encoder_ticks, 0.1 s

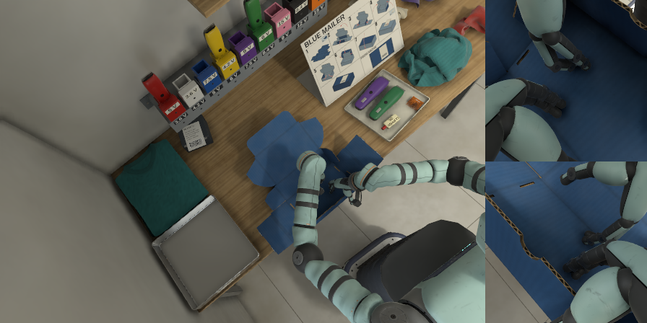R joints 42 13 -46 98 60 -102 84, 419 50 26, -30 16 -94, 93 28 -25, 73, tips 13 -3 105, 18 83 106, 5 82 103. L joints 57 23 -41 74 91 -119 -1, 511 120 39, -4 55 -83, -5 83 55, 72, tips 13 -1 105, 17 -87 104, 4 -84 106. Torso joints 258. Base. Camera 245 323 1268, 38 -5 -92, -56 -81 -19
2527,2197,1519,3163,2726,891,3001,73,13,-3,105,18,83,106,5,82,103,2692,2305,1584,2890,3086,699,2038,72,13,-1,105,17,-87,104,4,-84,106,258,0,0,2048

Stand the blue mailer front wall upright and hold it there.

2526,2194,1518,3147,2737,892,2995,70,13,-1,106,18,83,107,4,79,106,2701,2323,1582,2915,3120,667,2070,78,13,-1,105,16,-96,100,4,-83,106,258,0,0,2048
